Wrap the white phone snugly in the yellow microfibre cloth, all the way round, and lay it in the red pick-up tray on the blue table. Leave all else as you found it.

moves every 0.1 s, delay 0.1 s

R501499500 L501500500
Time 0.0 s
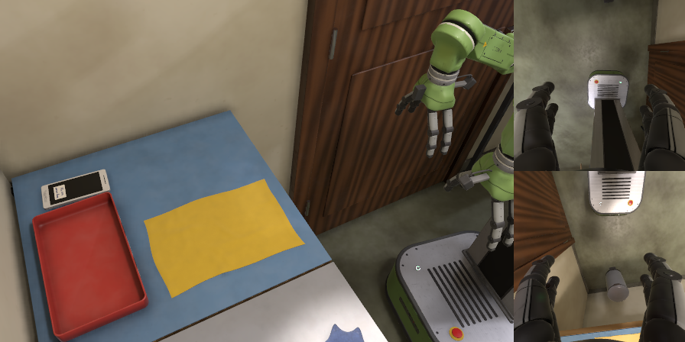C549 R598678440500600500526500404126t518426647i518574647m482574647r482426647e663643472 L611678379500600500474500596126t518574647i518426647m482426647r482574647e683643376

R501497500 L501497500
R501490500e500491500 L501490500e500491500
R501482500e500483500 L501481500e500483500
R501475500e501478500 L501474500e500478500
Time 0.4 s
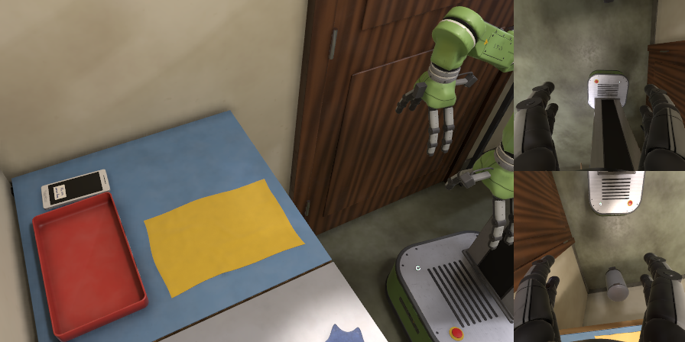C549 R598675440500600500526500404126t518426647i518574647m482574647r482426647e663642472 L611675379500600500474500596126t518574647i518426647m482426647r482574647e683641376

R501474501e501478500 L501474500e501477500
R501475501e501478500 L501475501e500477500
R501478500e500477500 L501478501e500477500
R501483500e500481500 L501483500e500481500
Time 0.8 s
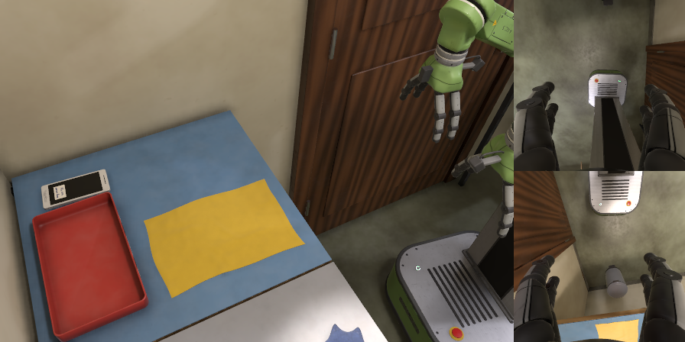C549 R598665440500600500526500404126t518426647i518574647m482574647r482426647e663632472 L611665379500600500474500596126t518574647i518426647m482426647r482574647e683632376

L501492500
hold
hold
hold
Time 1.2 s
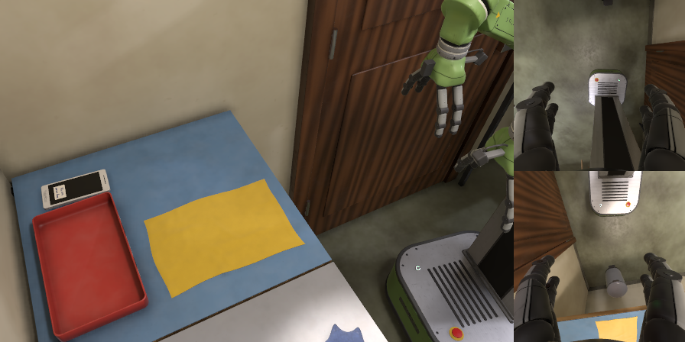C549 R598662440500600500526500404126t518426647i518574647m482574647r482426647e663627472 L611662379500600500474500596126t518574647i518426647m482426647r482574647e683627376

R501499500
R500500500500501500500 L501500500500499500500t500497500i500503500m500503500r500497500
R497502501500508500500 L501502497500492500500t500492500i500509500m500509500r500491500
R493505503500516500500 L502505494500483500500t500488500i500512500m500512500r500488500
R489508504500523500500 L503508491500476500500t500489500i500511500m500511500r500489500
R486509504500527500500 L503510490500472500500t500492500i500511500m500511500r500489500
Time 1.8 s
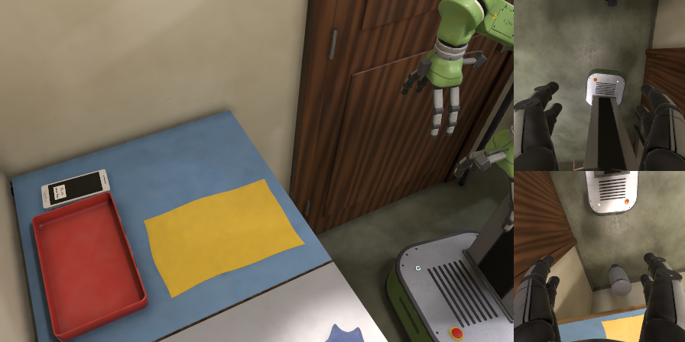C549 R597663441500600500516500401126t518426647i518574647m482574647r482426647e662628471 L611663378500600500463500593116t518566647i518434647m482434647r482566647e683628376

R486510504500528501500 L503510490500470500500t500494500i500511500m500511500r500489500
R486510504500528501500 L503510490499470500500t500495500i500511500m500511500r500489500
R486510505500528500500e494506498 L503510490499470500500t500495500i500511500m500511500r500489500e503507500
R486510505500529500500e495499499 L503510490500470500500t500493500i500511500m500511500r500489500e504504500
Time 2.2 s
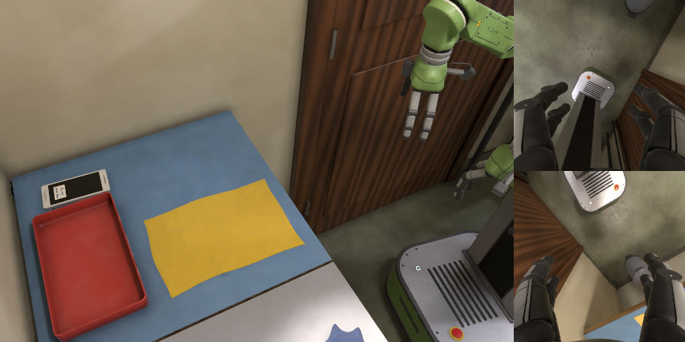C549 R591667443500600500477500403126t518426647i518574647m482574647r482426647e657633469 L612667374500600500428500570093t518557647i518447647m482447647r482553647e684632376

R486509505500529501500e498498499 L504510490500470500500t500492500i500511500m500511500r500489500e505502500
R486509504500529501500 L504510490500470500500t500491500i500512500m500512500r500488500e505502500
R486509504500528500500e493505498 L504510490499470500500t500491500i500512500m500512500r500488500e505502500
R486510504500528500500e494501499 L503510489499470500500t500491500i500512500m500512500r500488500e504502500
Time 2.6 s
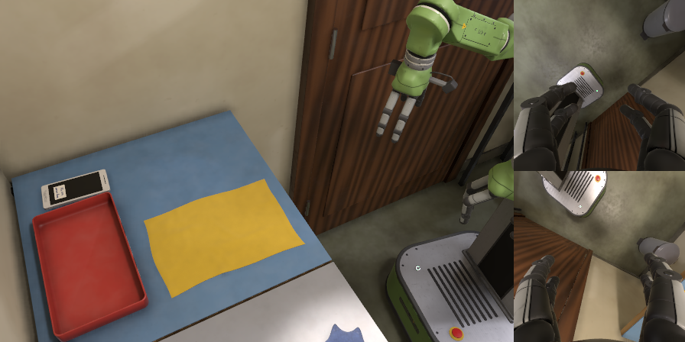C549 R584672445500600500439500421126t518426647i518574647m482574647r482426647e654633468 L613672370500600500406500533072t518548647i518460647m482460647r482540647e685634376

R486509505500529501500e496497499 L503510489500470500500t500492500i500512500m500512500r500488500e504503500
R486510505500528501500e497498500 L503510490500470501500t500489500i500511500m500511500r500489500e502507500
R488507504500523501500 L503508492500475501500t500488500i500506500m500506500r500494500
R492505503500517500500 L502506494499482500500t500488500i500504500m500504500r500496500
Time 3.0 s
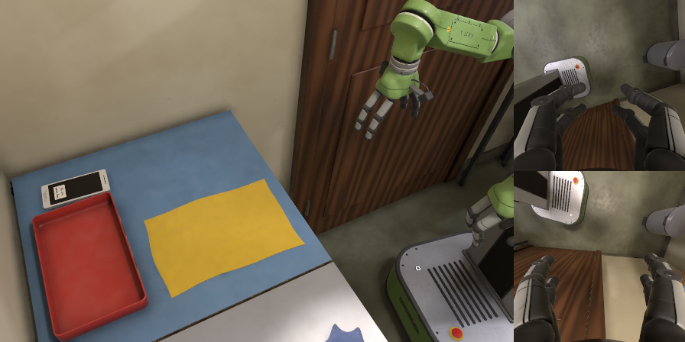C549 R577677447500600500411500455126t518426647i518574647m482574647r482426647e649632467 L614677365500600500401500486044t518535647i518475647m482475647r482525647e687637376

R496502502500510500500 L502503497499490500500t500496499i500506498m500506498r500494498
L501501499500496500500t500487495i500521492m500521492r500479492
Lt500495500i500501500m500501500r500499500
Lt500492499i500508498m500508498r500492498
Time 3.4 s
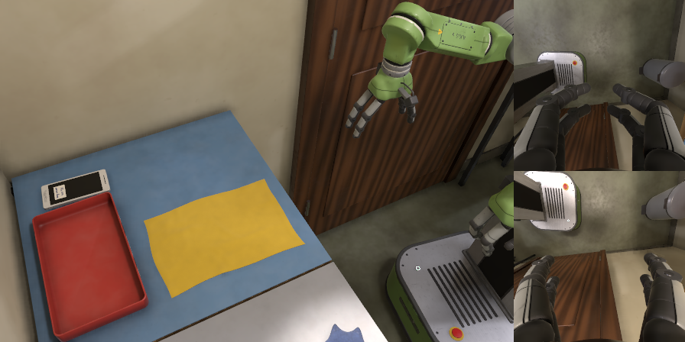C549 R576678447501600500406501466126t518426647i518574647m482574647r482426647e648633467 L614678363500600500404500473019t518522645i518487643m482487643r482513643e687637376

Lt500502503i500489504m500489504r500511504
Lt500502501
L502499501
R502499500
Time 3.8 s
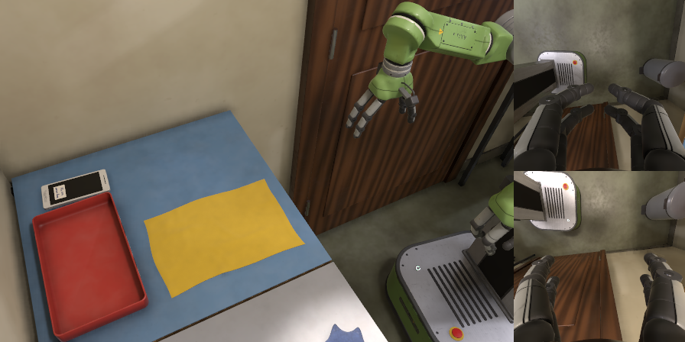C549 R576678447500600500406500466126t518426647i518574647m482574647r482426647e648633467 L614678364500600500404500473025t518521647i518480646m482480646r482520646e687637376

hold
hold
hold
hold
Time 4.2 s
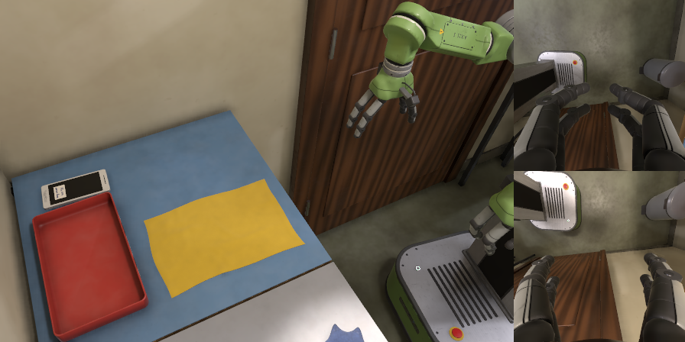C549 R576678447500600500406500466126t518426647i518574647m482574647r482426647e648633467 L614678364500600500404500473028t518522647i518478647m482478647r482522647e687637376

Rt500495498i500505498m500505498r500495498
Rt500486492i500515493m500515493r500485493
Rt500478485i500523486m500523486r500477486
Rt500478483i500523484m500523484r500477484
Ri500516487m500516487r500484487
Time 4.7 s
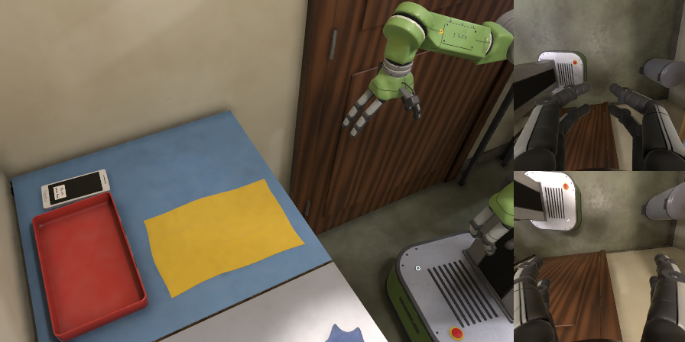C549 R576678447500600500406500466126t518406634i518593636m482593636r482407636e648633467 L614678364500600500404500473028t518522647i518478647m482478647r482522647e687637376

hold
Ri500504497m500504497r500496497
hold
hold
B503500500
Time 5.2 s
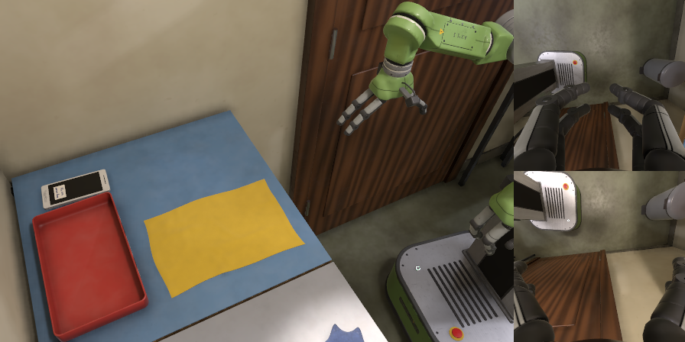C549 R576678447500600500406501466126t518399628i518603628m482603628r482397628e648633467 L614678364500600500404500473028t518522647i518478647m482478647r482522647e687637376

B509499500
R500500500 B515498500
B522497500
B528497500
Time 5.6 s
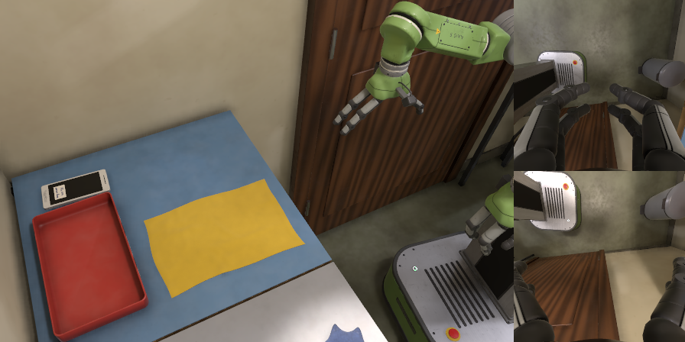C549 R571677447500600500406500466126t518399628i518603628m482603629r482397628e642633466 L610677363500600500404500473028t518522647i518478647m482478647r482522647e682637375

B534496500
B539495500
B544494501
B549494501
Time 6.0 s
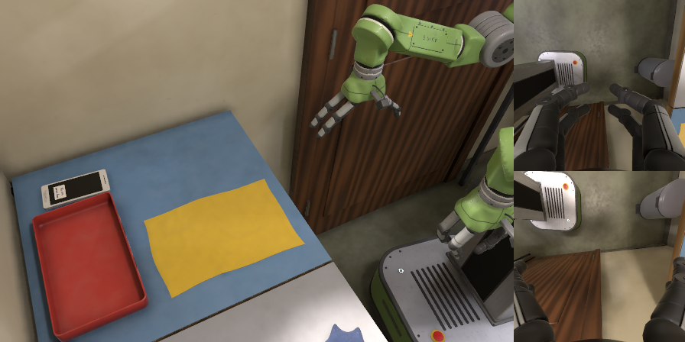C549 R557678444500600500406500466126t518399628i518603628m482603629r482397628e631633465 L596678361500600500404500473028t518522647i518478647m482478647r482522647e671637373

B553494500
B556494500
B559493500
B561493501
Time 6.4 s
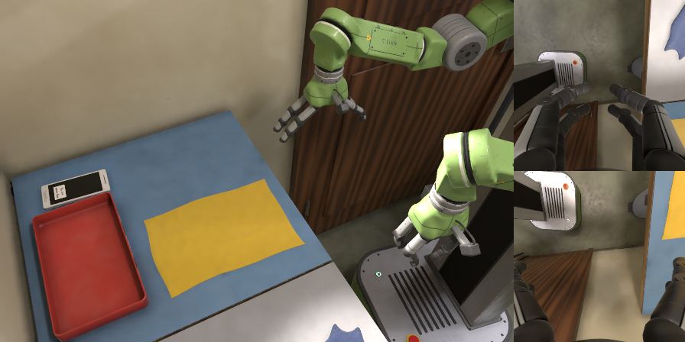C549 R532678440500600500406500466126t518399628i518603628m482603629r482397628e604633461 L571678357500600500404500473028t518522647i518478647m482478647r482522647e643637369

B563493500
B564492500
B564492500
B563492501
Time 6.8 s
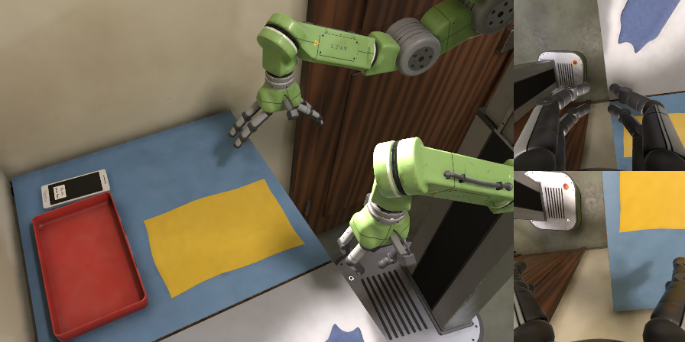C549 R506678436501600500406501466126t518399628i518603628m482603629r482397628e578633457 L544678353500600500404500473028t518522647i518478647m482478647r482522647e617637365

B562493501
L502499500 B561493500
B558493500
B555493500
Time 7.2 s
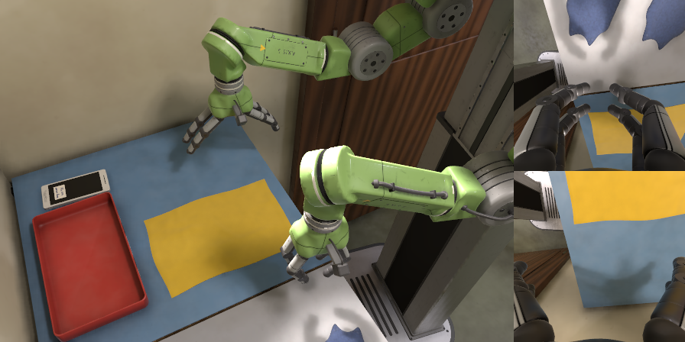C549 R481678432501600500406501466126t518399628i518603628m482603629r482397628e553633453 L519678349500600500404500473028t518522647i518478647m482478647r482522647e592637361

B551494501
B547495500
B543495500
B537495500
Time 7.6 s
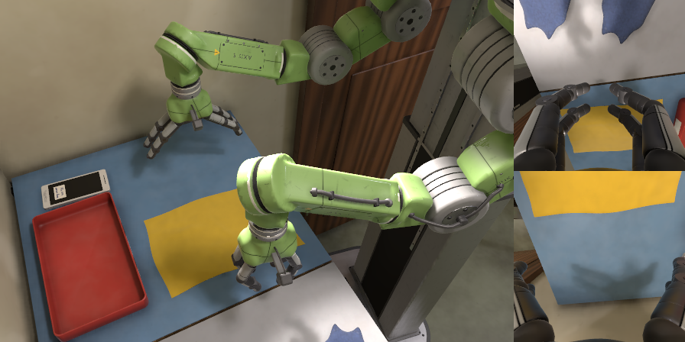C549 R461678429501600500406501466126t518399628i518603628m482603629r482397628e533633450 L500678346500600500404500473028t518522647i518478647m482478647r482522647e573637358

B532496500
B525497500
B520498500
B513499501
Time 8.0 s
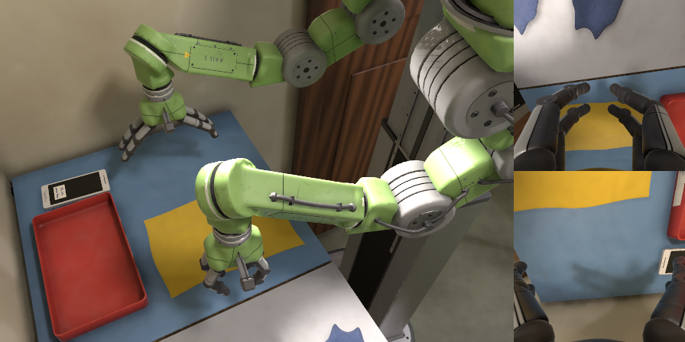C549 R450678428501600500406501466126t518399628i518603628m482603629r482397628e522633448 L488678344500600500404500473028t518522647i518478647m482478647r482522647e562637357

hold
hold
hold
hold
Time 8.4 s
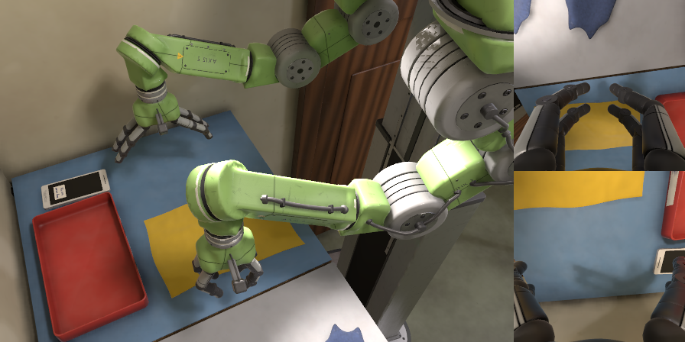C549 R448678427501600500406501465126t518399628i518603628m482603629r482397628e521633447 L487678344500600500404500473028t518522647i518478647m482478647r482522647e560637356

hold
hold
hold
hold
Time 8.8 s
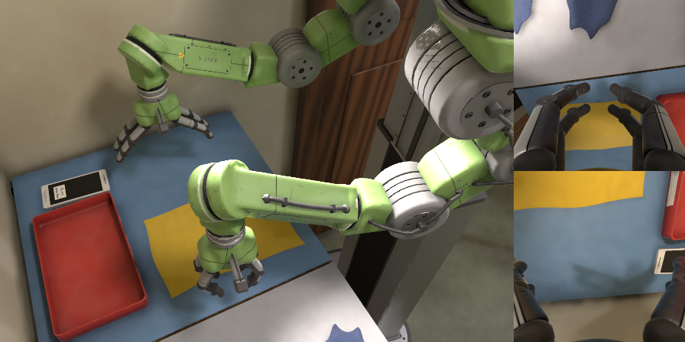C549 R448678427501600500406501465126t518399628i518603628m482603629r482397628e520633447 L487678344500600500404500473028t518522647i518478647m482478647r482522647e560637356

hold
hold
hold
R493501498t500504503i500495503m500495503r500505503
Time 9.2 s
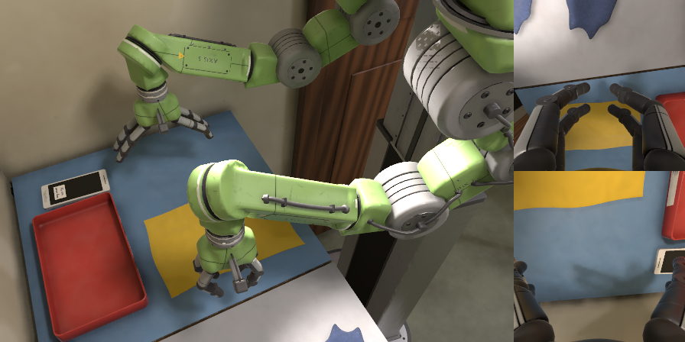C549 R449678427500600500406500465126t518399628i518603628m482603629r482397628e520633447 L488678344500600500404500473028t518522647i518478647m482478647r482522647e560637356

R482503495t500505504i500494504m500494504r500506504
R469506492
R459508490t500505504i500495503m500495503r500505503
R453509488500499501500t500507504i500492505m500492505r500508505
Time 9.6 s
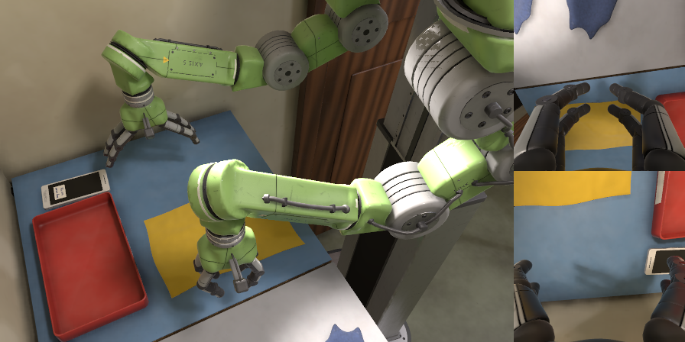C549 R439680425501600500406501465126t518404631i518597632m482597632r482403632e513633445 L488678344500600500404500473028t518522647i518478647m482478647r482522647e560637356

R451509487t500503502i500499501m500499501r500501501
R451509487t500504502i500495503m500495503r500505503
R451509487t500510506i500484508m500484508r500516508
R451511487499499502500t500499500i500499501m500499501r500501501
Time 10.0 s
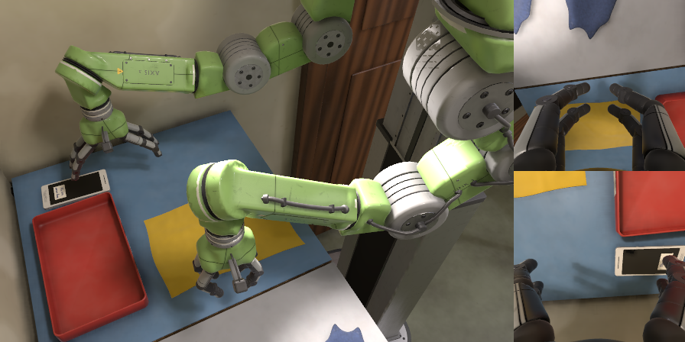C549 R419684420502600501407502465126t518409635i518592635m482592635r482408635e494631440 L487678344500600500404500473028t518522647i518478647m482478647r482522647e560637356

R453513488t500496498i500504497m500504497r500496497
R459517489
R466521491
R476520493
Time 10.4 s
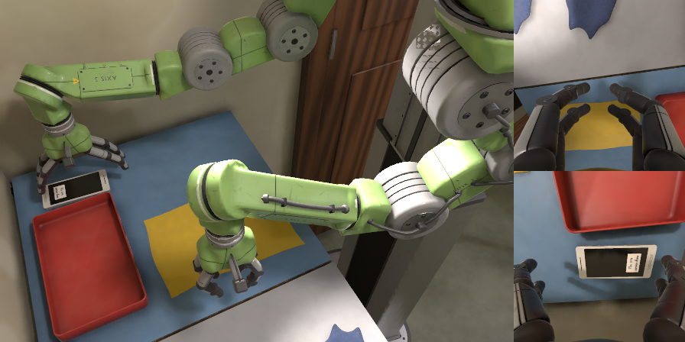C549 R398692415502600501407502464126t518407634i518592635m482592635r482408635e472623435 L487678344500600500404500473028t518522647i518478647m482478647r482522647e560637356

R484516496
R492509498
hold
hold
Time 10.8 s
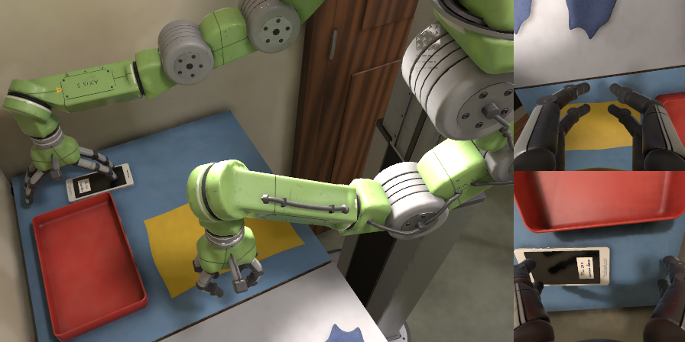C549 R394697414501600500407501464126t518407634i518593634m482593634r482407634e467620433 L487678344500600500404500473028t518522647i518478647m482478647r482522647e560637356

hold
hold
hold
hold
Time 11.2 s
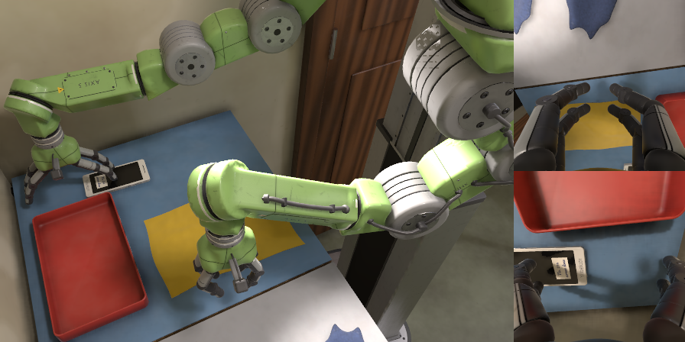C549 R394697414500600500407500464126t518407634i518593634m482593634r482407634e467620433 L487678344500600500404500473028t518522647i518478647m482478647r482522647e560637356

R510499504
R520499508e521517507 Le499501500
R531500512
R535499513499500501500
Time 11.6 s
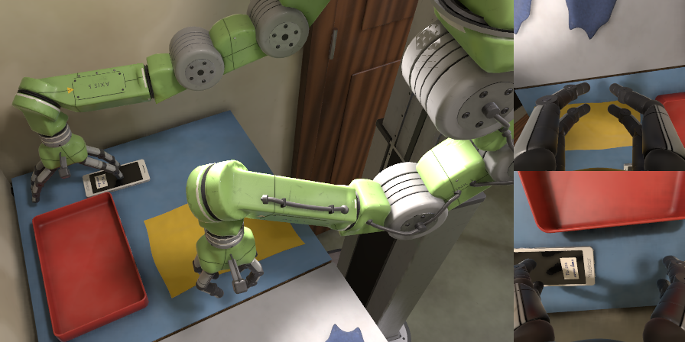C549 R400696416499600500407499464126t518407634i518593634m482593634r482407634e475627436 L487678343500600500404500473028t518522647i518478647m482478647r482522647e560637356

R532501512
R522500509
R511500504
R504500501
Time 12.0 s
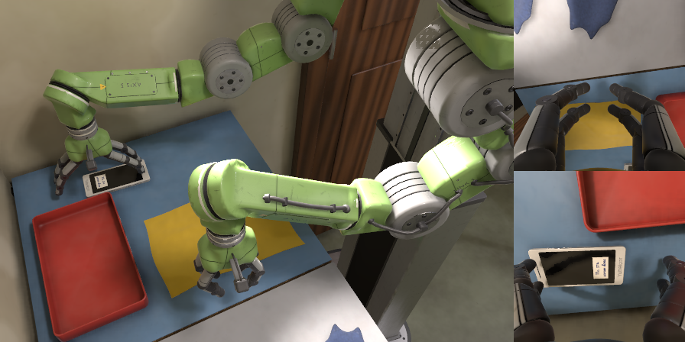C549 R410697420498600499407498464126t518407634i518593634m482593634r482407634e485634439 L488678344500600500404500473028t518522647i518478647m482478647r482522647e560638356

hold
hold
R509499503
R516499505501500499500
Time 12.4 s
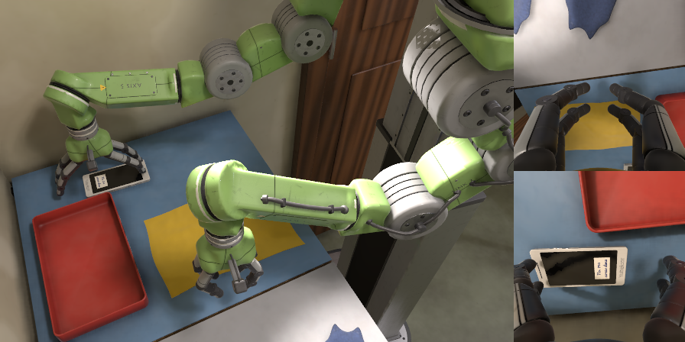C549 R410697420499600499407499464126t518407634i518593634m482593634r482407634e486634439 L487678343500600500404500473028t518522647i518478647m482478647r482522647e560638356

R519499506
R516499505
R510500504
hold
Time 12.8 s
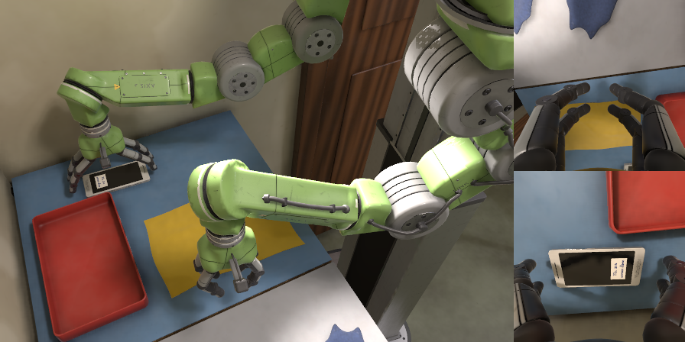C549 R416697422500600500407500464126t518407634i518593634m482593634r482407634e491636440 L488678344500600500404500473028t518522647i518478647m482478647r482522647e560638356

hold
hold
R501500500
R501502500
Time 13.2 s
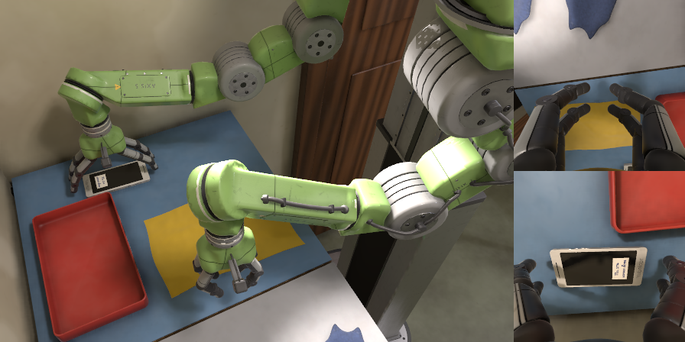C549 R416697422500600500407500464126t518407634i518593634m482593634r482407634e491637441 L487678344500600500404500473028t518522647i518478647m482478647r482522647e560638356

R501503501500499500500
R501503501
R500503501
R500503500
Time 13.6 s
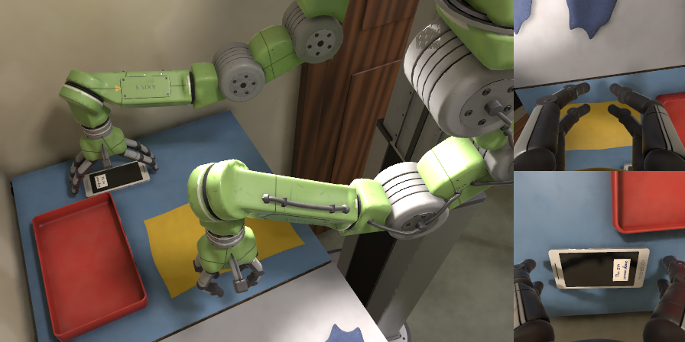C549 R416698422500600500407500463126t518407634i518593634m482593634r482407634e491637441 L487678344500600500404500473028t518522647i518478647m482478647r482522647e560638356

R501503500t500503502i500497502m500497502r500503502
Rt500505504i500495504m500495504r500505504
hold
Rt500504503i500495504m500495504r500505504
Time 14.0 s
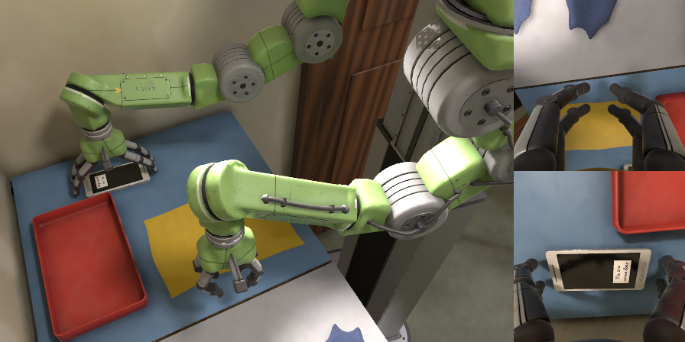C549 R416699422500600500407500463126t518411637i518589637m482589637r482411637e491637441 L487678344500600500404500473028t518522647i518478647m482478647r482522647e560638356

Rt500501501i500495503m500495503r500505503
R501501501t500509504i500484507m500484507r500516507
R501503501t500499500i500497501m500497501r500503501
R501503500t500505502i500491504m500491504r500509504
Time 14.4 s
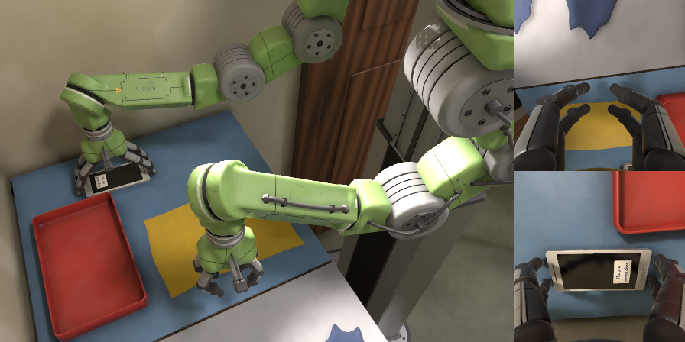C549 R416700422500600500407500463126t518417640i518581642m482581642r482418641e491637441 L487678344500600500404500473028t518522647i518478647m482478647r482522647e560638356

R501504500t500497499i500506497m500506497r500495498
R501503500i500506497m500506497r500495498
R501503501t500499500i500506497m500506497
R501502501t500507505i500502499m500502499r500499499
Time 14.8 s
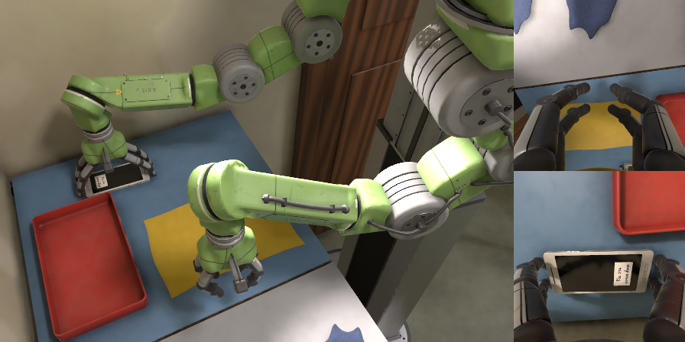C549 R416701422500600500407500463126t518414639i518586639m482586639r482413639e491638441 L487678344500600500404500473028t518522647i518478647m482478647r482522647e560638356

R501502500t500513508m500501500
R501503500t500513507
R501505500500500500500t500514505
Rt500512504i500485507m500484507r500515507
